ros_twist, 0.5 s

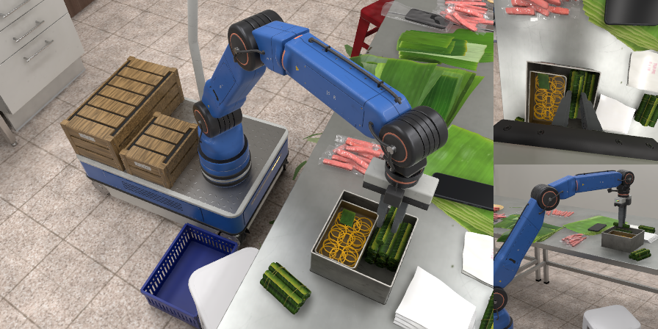R 965 -474 116, 0 1 -100, 100 -5 0, 20. Camera 996 -1079 976, -35 56 -76, 89 45 -8

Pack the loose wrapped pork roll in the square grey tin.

twist: {linear: {x: 0.001, y: 0.003, z: -0.051}, angular: {x: 0.00, y: 0.00, z: 0.00}}
gripper: {position: 0.019}
